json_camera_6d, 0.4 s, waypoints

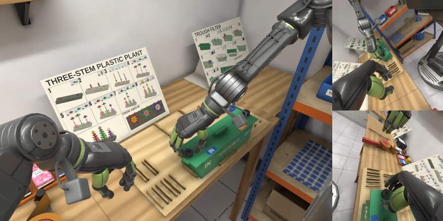R 68 120 671, 1 80 60, -98 13 -16, 34, tips 14 22 124, 21 71 126, 4 71 125, -13 72 122, -28 74 109. L -102 162 474, 1 81 59, -73 41 -54, 20, tips 15 -30 124, 24 -64 126, 6 -65 126, -10 -40 66, -21 -39 60. Base. Camera 614, 0 -80 -60
{"right": {"position": [0.068, 0.120, 0.671], "rotation": [0.206, 0.585, -0.784, -0.978, 0.128, -0.162], "gripper": 0.034, "thumb": [0.014, 0.022, 0.124], "index": [0.021, 0.071, 0.126], "middle": [0.004, 0.071, 0.125], "ring": [-0.013, 0.072, 0.122], "little": [-0.028, 0.074, 0.109]}, "left": {"position": [-0.102, 0.162, 0.474], "rotation": [0.678, 0.432, -0.594, -0.735, 0.406, -0.543], "gripper": 0.020, "thumb": [0.015, -0.030, 0.124], "index": [0.024, -0.064, 0.126], "middle": [0.006, -0.065, 0.126], "ring": [-0.010, -0.040, 0.066], "little": [-0.021, -0.039, 0.060]}, "base": [0.000, 0.000, 0.000]}

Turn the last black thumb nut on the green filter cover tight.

{"right": {"position": [0.069, 0.119, 0.673], "rotation": [0.609, 0.474, -0.637, -0.794, 0.367, -0.485], "gripper": 0.034, "thumb": [0.015, 0.022, 0.124], "index": [0.021, 0.071, 0.126], "middle": [0.004, 0.071, 0.125], "ring": [-0.013, 0.072, 0.122], "little": [-0.028, 0.074, 0.109]}, "left": {"position": [-0.102, 0.162, 0.474], "rotation": [0.678, 0.431, -0.595, -0.735, 0.406, -0.544], "gripper": 0.020, "thumb": [0.015, -0.029, 0.124], "index": [0.024, -0.063, 0.126], "middle": [0.006, -0.065, 0.126], "ring": [-0.010, -0.040, 0.066], "little": [-0.021, -0.039, 0.060]}, "base": [0.000, 0.000, 0.000]}
